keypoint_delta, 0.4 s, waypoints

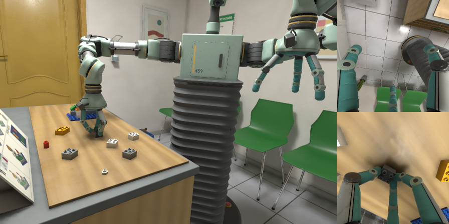R -277 269 741, 0 100 0, -79 0 62, 20, tips 0 -37 147, 6 5 145, -7 5 145. L 325 48 526, 0 100 0, -97 0 22, 142, tips 0 82 147, 71 -41 147, -71 -41 147. Base. Camera 298, 1 23 97, 100 -6 0

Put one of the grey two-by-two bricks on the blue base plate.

R495473518488501508514501492t500514496i493491495m507490495 L500500499 B500500500
